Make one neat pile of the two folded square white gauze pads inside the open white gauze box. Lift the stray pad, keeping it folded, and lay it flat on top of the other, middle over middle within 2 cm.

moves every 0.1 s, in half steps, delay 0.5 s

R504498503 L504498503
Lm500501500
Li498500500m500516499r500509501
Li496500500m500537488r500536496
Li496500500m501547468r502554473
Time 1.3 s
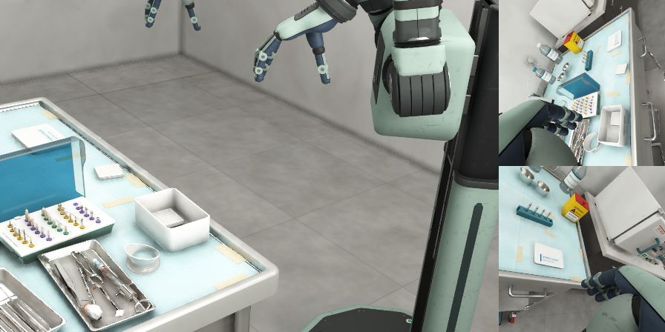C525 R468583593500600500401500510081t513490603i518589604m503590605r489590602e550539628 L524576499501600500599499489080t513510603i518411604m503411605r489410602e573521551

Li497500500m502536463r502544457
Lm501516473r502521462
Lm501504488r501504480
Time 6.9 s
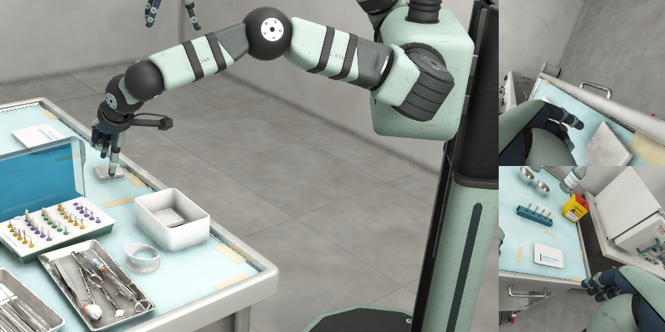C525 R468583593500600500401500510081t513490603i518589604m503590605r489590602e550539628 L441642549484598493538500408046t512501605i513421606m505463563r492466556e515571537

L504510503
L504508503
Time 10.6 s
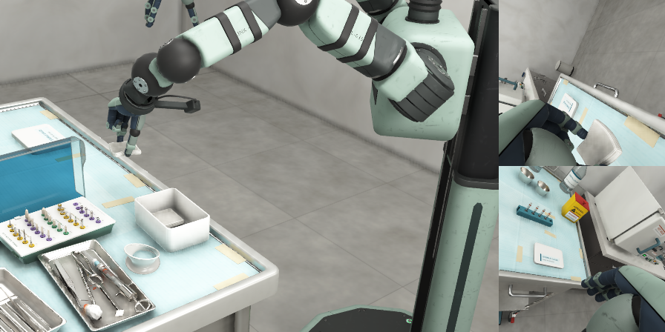C525 R468583593500600500401500510081t513490603i518589604m503590605r489590602e550539628 L454624531480598500545509411021t513484605i512437606m505463561r492466554e524553530

L537522454508494503500e526514444
L523520472504496503500e515516462
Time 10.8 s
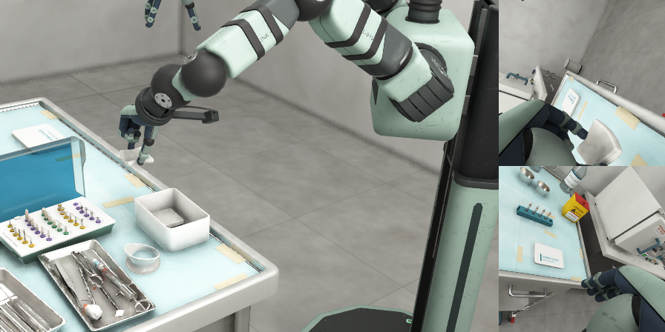C525 R468583593500600500401500510081t513490603i518589604m503590605r489590602e550539628 L461624521477597504548515414020t513484605i512437605m505463561r492466554e528549523

L512510490e505510485
L506502499
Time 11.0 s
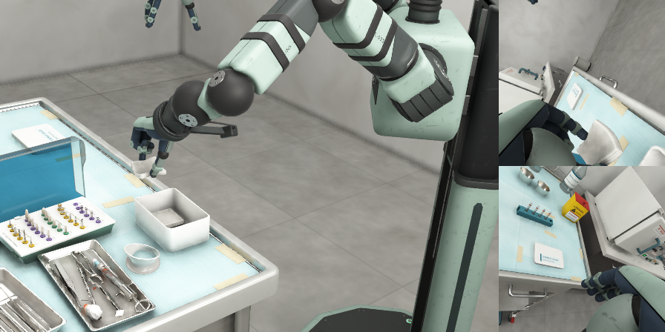C525 R468583593500600500401500510081t513490603i518589604m503590605r489590602e550539628 L469625510474596508553522418019t513483605i512438605m505463561r492466554e535547511

hold
hold
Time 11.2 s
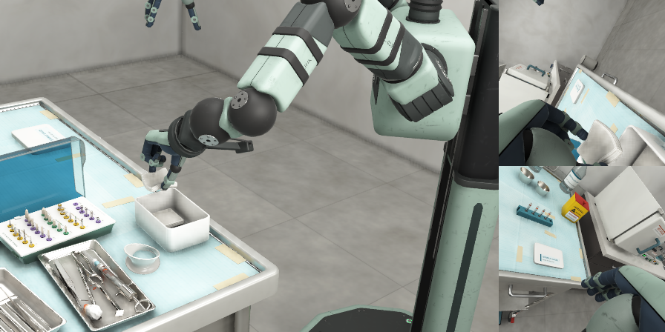C525 R468583593500600500401500510081t513490603i518589604m503590605r489590602e550539628 L473628504472595511555525420019t513483605i512438605m505463561r492466554e539549505

L500512500
L498528500
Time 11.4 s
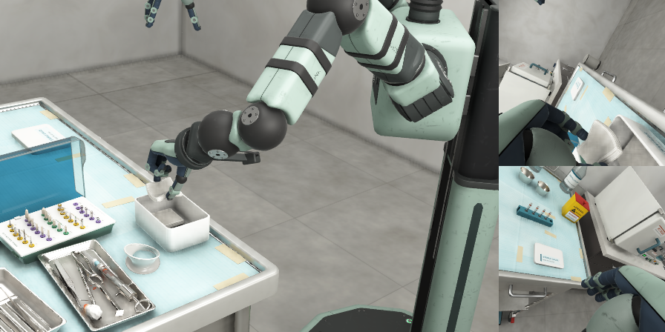C525 R468583593500600500401500510081t513490603i518589604m503590605r489590602e550539628 L474629503471595511555526421019t513483605i512438605m505463561r492466554e539549503

L498538500
L500540502
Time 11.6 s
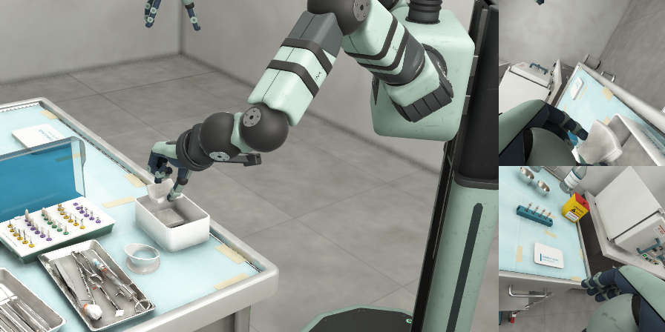C525 R468583593500600500401500510081t513490603i518589604m503590605r489590602e550539628 L474629503471595511555526421019t513483605i512438605m505463561r492466554e540549503

L502536502
L502526502
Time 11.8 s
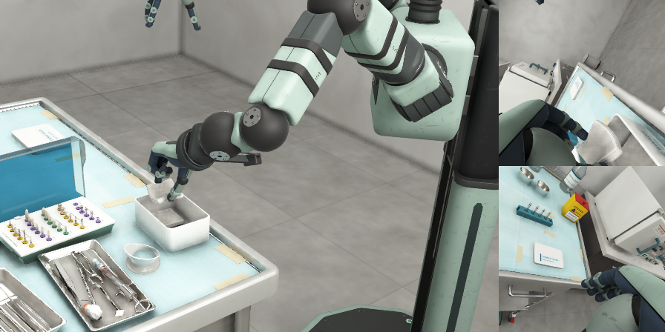C525 R468583593500600500401500510081t513490603i518589604m503590605r489590602e550539628 L474630502471595511555526421019t513483605i512438605m505463561r492466554e539550503

L502516502
L504512501
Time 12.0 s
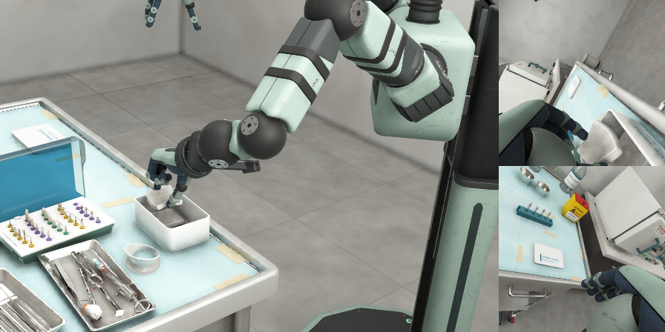C525 R468583593500600500401500510081t513490603i518589604m503590605r489590602e550539628 L474634502471595511555526421019t513483605i512438605m505463561r492466554e538552502

hold
hold
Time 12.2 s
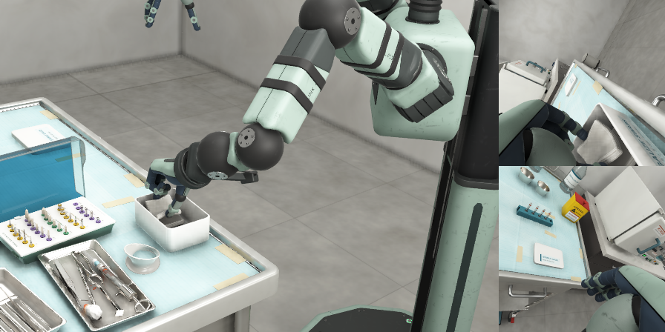C525 R468583593500600500401500510081t513490603i518589604m503590605r489590602e550539628 L474639502471595511555526421019t513483605i512438605m505463561r492466554e536556501

hold
L502498502t500500499i501500500r500500501
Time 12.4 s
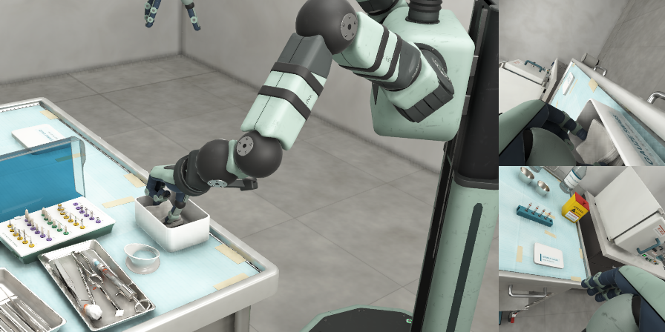C525 R468583593500600500401500510081t513490603i518589604m503590605r489590602e550539628 L474641502471595511555526421019t513483605i512438605m505463561r492466554e535557501

Lt500504500i500496501
L502496502t500509500i500492500m500500501
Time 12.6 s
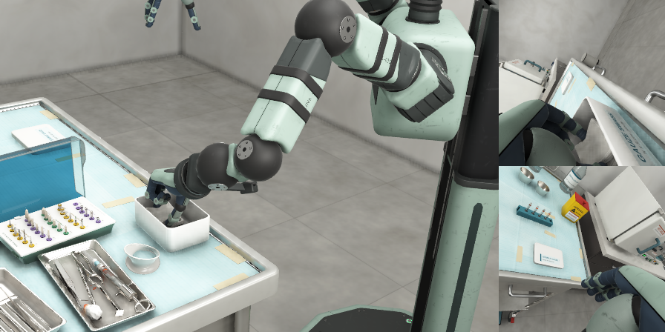C525 R468583593500600500401500510081t513490603i518589604m503590605r489590602e550539628 L474642502471595511555526421019t513483605i512438605m505463561r492466554e535557500

L504492503t500510500i500492500
L504484501t500509500i500493500
L504474501t500504500i500495500
L504458499i500498500
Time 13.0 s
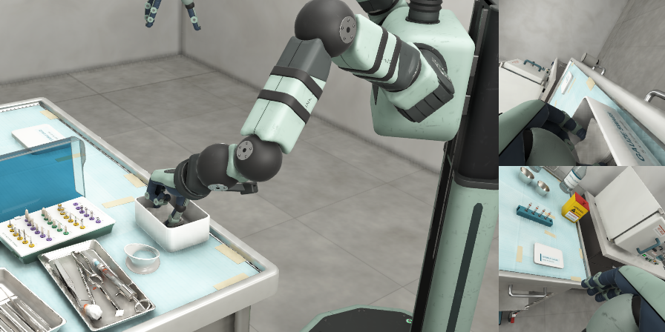C525 R468583593500600500401500510081t513490603i518589604m503590605r489590602e550539628 L474642502471595511555526421020t513483605i513437605m505463561r492466555e535557500

L506444499498500498500i500501500
L508428499493500495500i500501500
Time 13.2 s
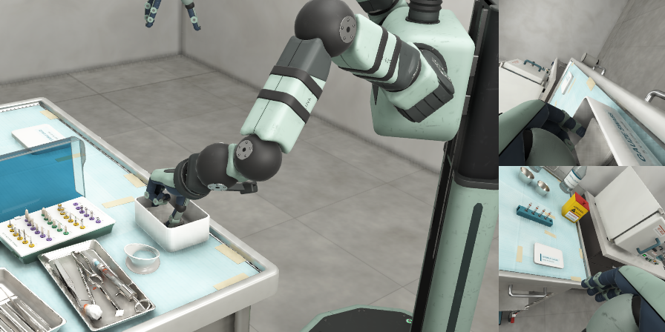C525 R468583593500600500401500510081t513490603i518589604m503590605r489590602e550539628 L474642502471595511555526421027t512488605i512432606m505463562r492466555e535557500

L512418500485500491500
L515414505480502486500
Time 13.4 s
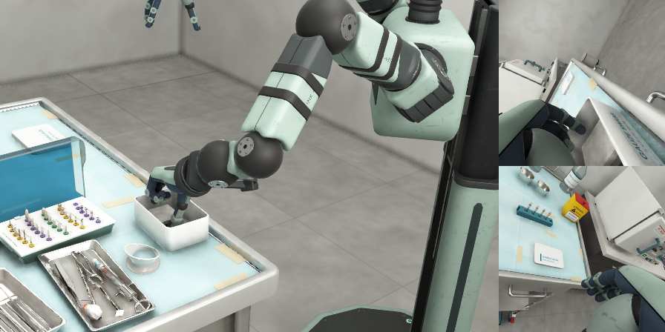C525 R468583593500600500401500510081t513490603i518589604m503590605r489590602e550539628 L474640502471595511555526421035t512493605i513428606m505463562r492466555e536556501

L521418510478502484500
L524430512480500484500
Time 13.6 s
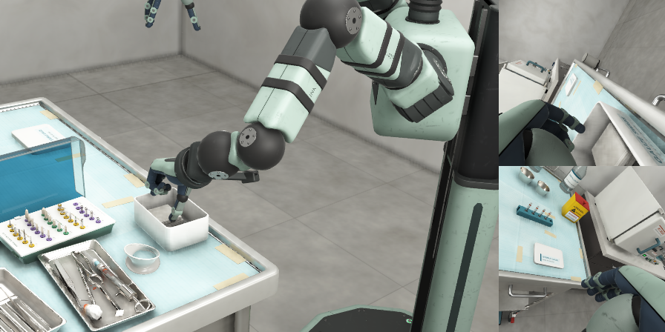C525 R468583593500600500401500510081t513490603i518589604m503590605r489590602e550539628 L474635502471595511555526421036t512494605i513427606m505463562r492466555e537554501

L526446513484500487500
L517468509489500494500
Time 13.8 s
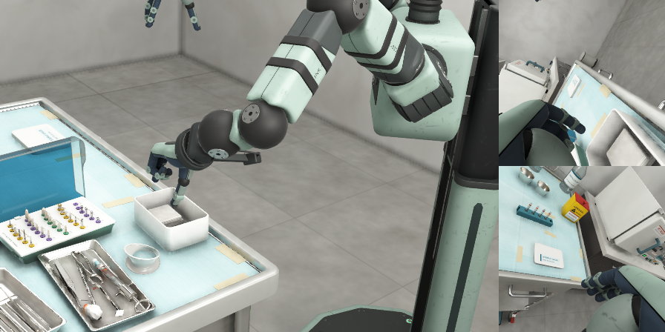C525 R468583593500600500401500510081t513490603i518589604m503590605r489590602e550539628 L475627501474596507556522420035t512494605i513428606m505463562r492466555e539549504

hold
hold
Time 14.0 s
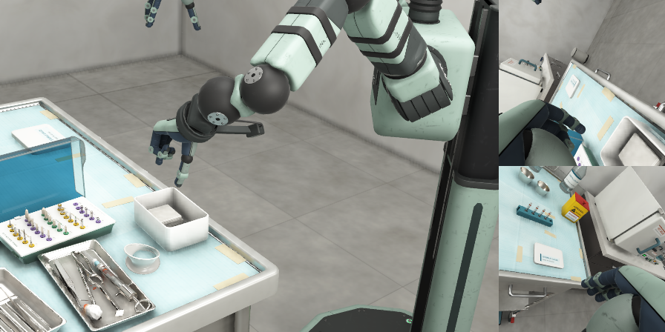C525 R468583593500600500401500510081t513490603i518589604m503590605r489590602e550539628 L477616502480598498556509418035t512494605i513428606m505463562r492466555e543539513

hold
hold
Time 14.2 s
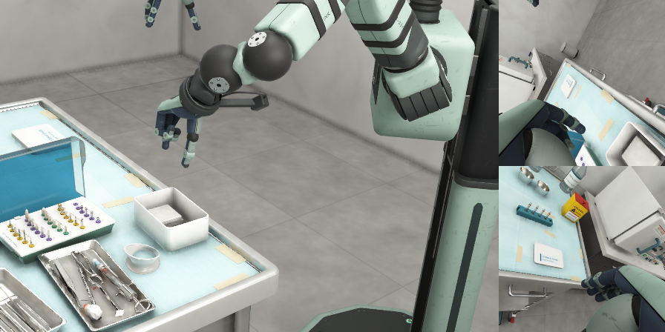C525 R468583593500600500401500510081t513490603i518589604m503590605r489590602e550539628 L480611502484599493557503418035t512494605i513428606m505463562r492466555e545537516

hold
L503498505
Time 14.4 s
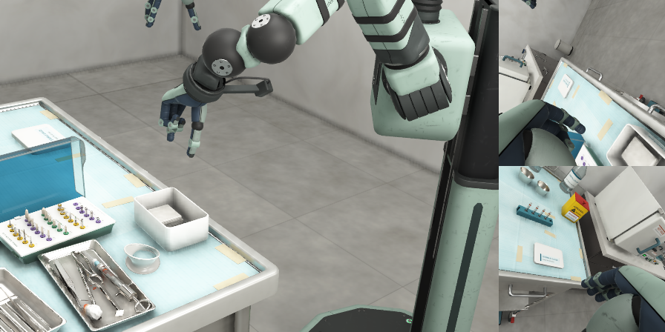C525 R468583593500600500401500510081t513490603i518589604m503590605r489590602e550539628 L481609503486598490557499418035t512494605i513428606m505463562r492466555e546534520

L501498504
hold
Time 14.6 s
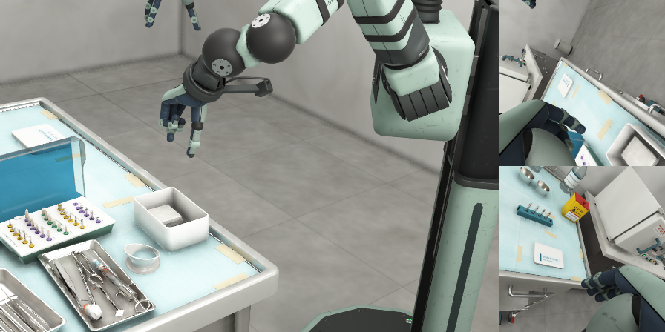C525 R468583593500600500401500510081t513490603i518589604m503590605r489590602e550539628 L481609503486598490557499418035t512494605i513428606m505463562r492466555e546534520

hold
hold
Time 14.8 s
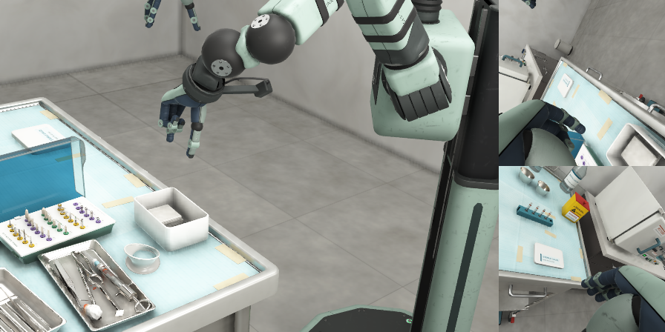C525 R468583593500600500401500510081t513490603i518589604m503590605r489590602e550539628 L481609503486598490557499418035t512494605i513428606m505463562r492466555e546534520

hold
hold
